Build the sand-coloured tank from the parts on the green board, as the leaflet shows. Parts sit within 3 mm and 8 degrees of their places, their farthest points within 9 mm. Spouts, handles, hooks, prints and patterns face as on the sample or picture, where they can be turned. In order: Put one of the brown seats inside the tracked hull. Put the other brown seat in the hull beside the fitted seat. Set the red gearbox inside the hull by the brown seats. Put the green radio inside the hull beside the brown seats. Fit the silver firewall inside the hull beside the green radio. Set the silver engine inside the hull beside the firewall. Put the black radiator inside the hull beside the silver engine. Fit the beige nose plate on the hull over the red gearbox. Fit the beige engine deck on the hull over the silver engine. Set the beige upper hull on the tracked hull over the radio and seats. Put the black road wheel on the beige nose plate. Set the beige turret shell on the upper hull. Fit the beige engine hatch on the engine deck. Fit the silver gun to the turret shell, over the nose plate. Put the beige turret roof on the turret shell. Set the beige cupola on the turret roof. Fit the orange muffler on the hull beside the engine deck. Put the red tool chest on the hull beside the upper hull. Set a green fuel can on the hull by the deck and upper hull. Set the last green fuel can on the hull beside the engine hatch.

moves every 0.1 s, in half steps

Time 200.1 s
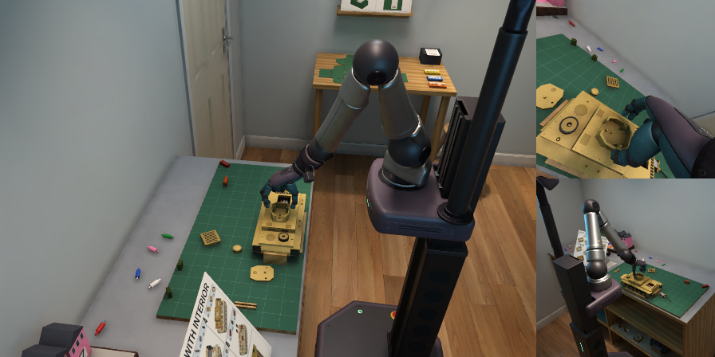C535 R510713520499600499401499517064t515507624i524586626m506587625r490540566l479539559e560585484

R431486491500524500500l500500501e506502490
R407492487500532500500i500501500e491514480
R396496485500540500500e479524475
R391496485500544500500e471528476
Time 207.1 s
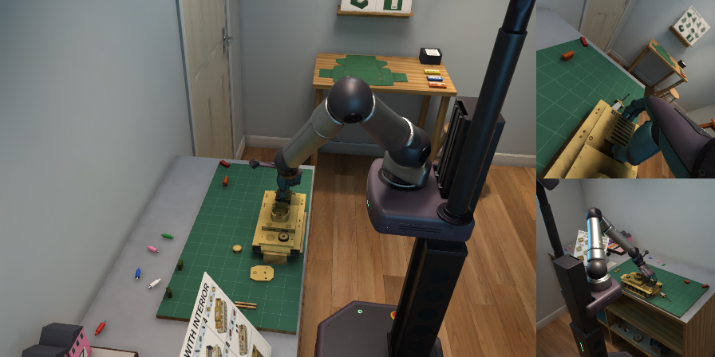C535 R514722544499600500513500599052t516514624i524581625m506581625r490542556l478542551e546602472

R502502499499498498500
R504504498
R504506500
R504506500
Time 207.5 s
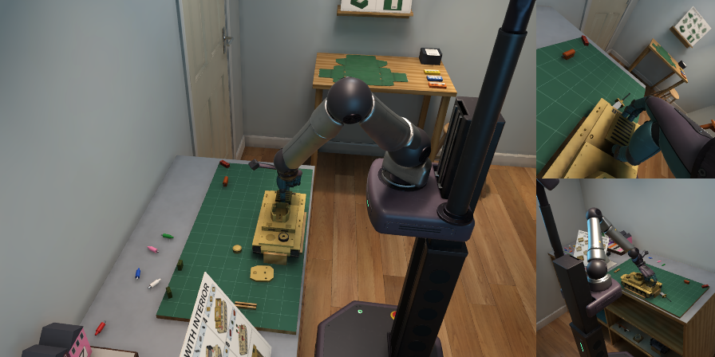C535 R514723544500600500513500599052t516514624i524581625m506581625r490542556l478542551e546602472

R503508501
R503508501
R501510502
R503508501
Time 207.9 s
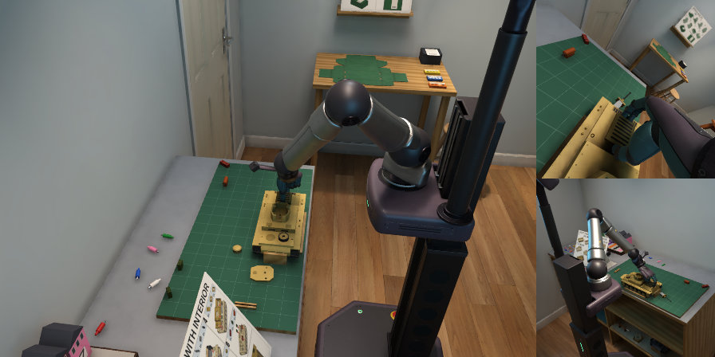C535 R514725544500600500513500599052t516514624i524581625m506581625r490542556l478542551e545604471

R503506501
hold
hold
Rt500508500i500496500m500496500r500501500
Rt500503500i500499500m500499500
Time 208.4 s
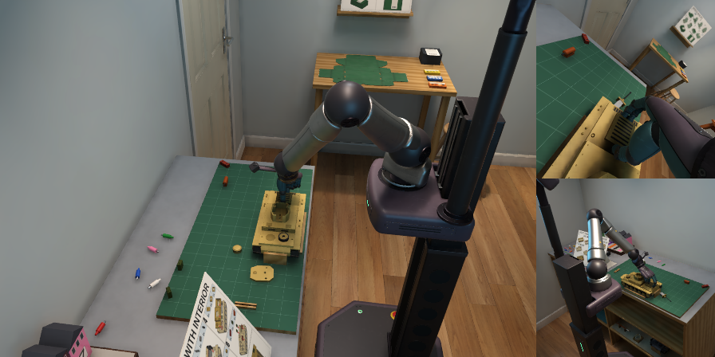C535 R514725544500600500513500599052t516514624i524581625m506581625r490542556l478542551e544604471

Rt500499500i500501500m500501500r500499500
Rt500497500i500503500m500503500r500499500
Rt500496500i500504500m500504500
Rt500496500m500503500
